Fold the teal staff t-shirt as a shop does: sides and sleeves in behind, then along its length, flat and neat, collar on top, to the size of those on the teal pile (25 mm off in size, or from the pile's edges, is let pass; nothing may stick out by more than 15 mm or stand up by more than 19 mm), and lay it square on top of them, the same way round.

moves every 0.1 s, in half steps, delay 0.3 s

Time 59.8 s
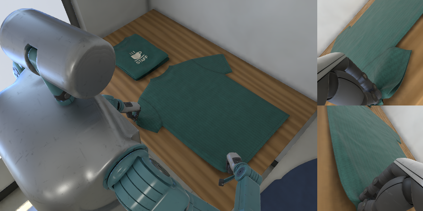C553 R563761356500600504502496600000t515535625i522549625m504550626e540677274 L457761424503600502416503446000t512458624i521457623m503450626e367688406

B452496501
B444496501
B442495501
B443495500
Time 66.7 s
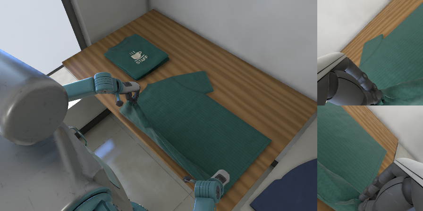C553 R545751334500600500572500569000t513535625i522548625m504550626e508688248 L461724423500600500428500431000t512457624i521457623m503450626e371689401

R474500476 L476500476 B517500500
R474500476 L474500476e474492497 B517500500
R476500476 L476500476 B516500500
R476502476 L476500476 B516500500
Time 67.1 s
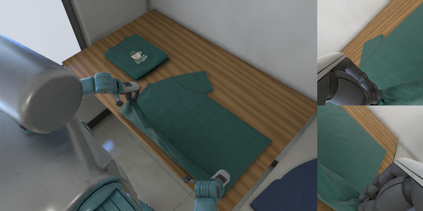C553 R545751334500600500572500569000t513535625i522548625m504550627e511687247 L461724423500600500428500431000t512457623i521457623m503450626e371688404

R476500476 L476500476 B515500500
R478500478 L478500478 B515500500
R480500478 L478500480 B514500500
R480500480 L478500480 B514500500
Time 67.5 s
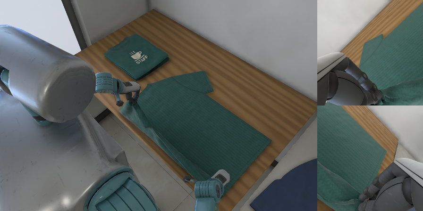C553 R545751334500600500572500569000t513535625i522548625m504550627e513686247 L461724423500600500428500431000t512457623i521457623m503450626e370687407

R480500482 L480500480 B513500500
R482500484 L482500482 B512500500
R484500483 L485500485 B511500500
R485500485 L485500487 B510500500
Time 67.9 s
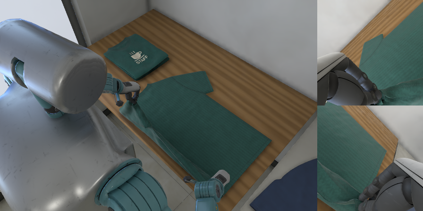C553 R545751334500600500572500569000t513535625i522548625m504550627e515685247 L461724423500600500428500431000t512457623i521457623m503450626e370686410

R487500487 L487500487 B509500500
R487500489 L489500487 B508500500
R489500491 L491500489 B506500500
R491500491 L491500493 B505500500
